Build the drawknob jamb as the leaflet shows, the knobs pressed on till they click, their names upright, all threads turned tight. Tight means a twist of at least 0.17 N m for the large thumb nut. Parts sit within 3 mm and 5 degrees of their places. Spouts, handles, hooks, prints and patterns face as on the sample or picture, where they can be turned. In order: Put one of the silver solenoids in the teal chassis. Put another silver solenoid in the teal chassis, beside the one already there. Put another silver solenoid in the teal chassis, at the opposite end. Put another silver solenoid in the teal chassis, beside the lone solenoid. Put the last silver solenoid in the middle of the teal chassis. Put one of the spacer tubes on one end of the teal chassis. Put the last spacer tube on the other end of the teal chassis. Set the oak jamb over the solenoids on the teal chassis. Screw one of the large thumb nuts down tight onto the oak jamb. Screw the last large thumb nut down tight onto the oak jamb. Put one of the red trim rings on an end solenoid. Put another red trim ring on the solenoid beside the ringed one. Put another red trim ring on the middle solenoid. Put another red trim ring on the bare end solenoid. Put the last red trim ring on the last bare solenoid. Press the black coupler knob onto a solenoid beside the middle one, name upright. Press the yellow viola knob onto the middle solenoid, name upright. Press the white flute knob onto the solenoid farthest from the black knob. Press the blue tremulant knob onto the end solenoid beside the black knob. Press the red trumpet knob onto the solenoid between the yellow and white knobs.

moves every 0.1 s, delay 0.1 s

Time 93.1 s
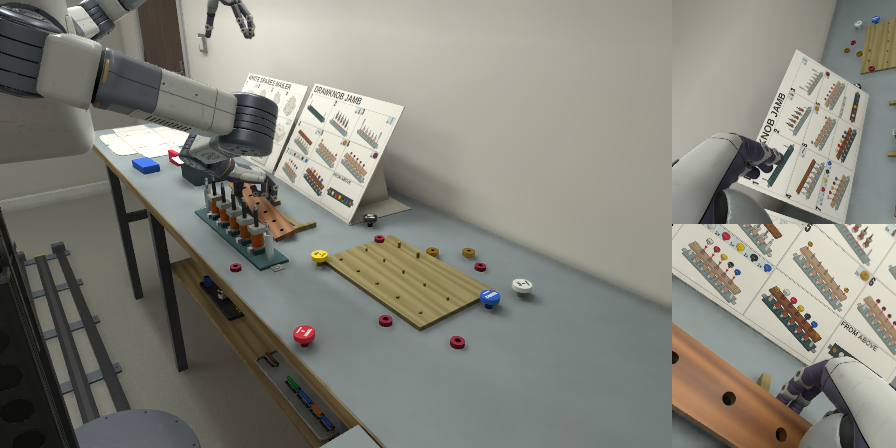C524 R447617550516598513587480546048t514516625i523578626m506578626r490541558l478541553e461545466 L425518611500600500403500524096t515512623i521394624m504394625r487393622l472396602e332510612

R499455497e511476498
R498447493499499502500e515471492
R497447482497497504500t503532491r499502499e518469485
R494454468494495507500e520471475
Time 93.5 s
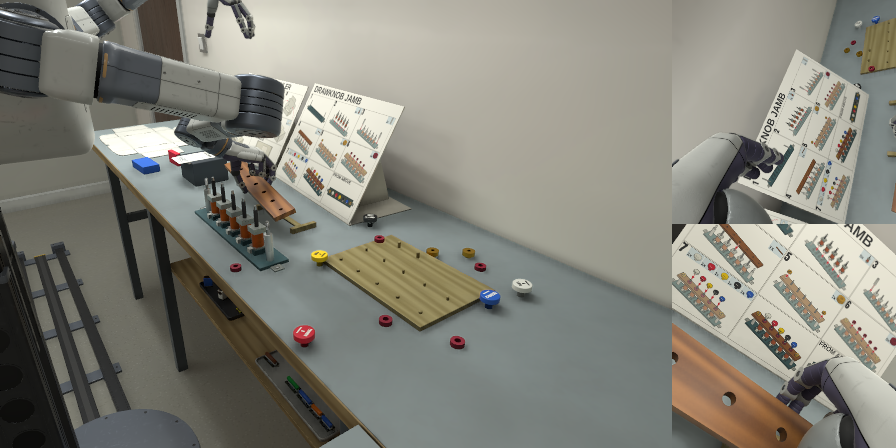C524 R447603549515598513587481546048t514516625i524578626m506578626r490542556l478542551e465538465 L425518611500600500403500524096t515512623i521394624m504394625r487393622l472396602e332510612

R491467455492494509500e520478466
R489479446492493509500e519484459
R488491445492493509500e515491459
R489499448493494508500e512495460
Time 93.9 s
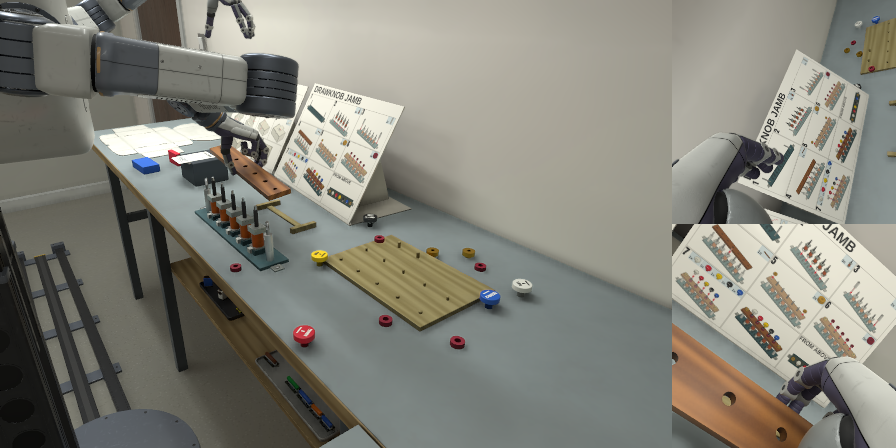C524 R443588533505600505584493553048t514516624i524578626m506578626r490543556l478542551e472529453 L425518611500600500403500524096t515512623i521394624m504394625r487393622l472396602e332509612

R491505460494496506500e508499469
R494512474496498504500e503504481
R496512488
R499508496
